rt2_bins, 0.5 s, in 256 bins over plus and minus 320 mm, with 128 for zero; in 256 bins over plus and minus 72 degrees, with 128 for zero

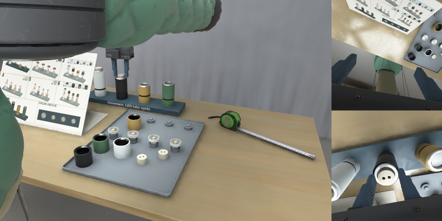R 964 -22 136, 0 0 -100, -13 -99 0, 42. L 619 175 482, 0 0 -100, 0 -100 0, 110. Camera -150 -400 511, 89 14 -43, 16 -99 1

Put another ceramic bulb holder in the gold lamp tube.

0 123 125 138 128 128 128 159 128 128 128 128 128 128 0
